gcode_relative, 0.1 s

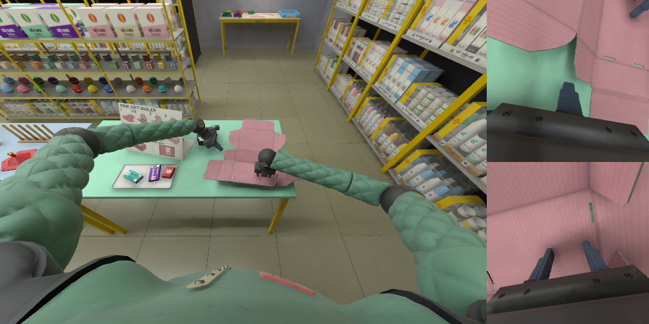R 691 -52 17, 21 -1 -98, -2 -100 0, 56. L 850 228 44, -1 -57 -82, -100 3 0, 0. Base. Head 6 50. Camera 140 9 792, 63 7 -77, 10 -99 0

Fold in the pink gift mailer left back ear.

T1 G91 G1 X0.0 Y0.0 Z0.0 A0.0 B0.0 C0.0 S56.0
T2 G91 G1 X2.7 Y-8.5 Z-5.0 A-0.6 B-0.1 C0.0 S0.0
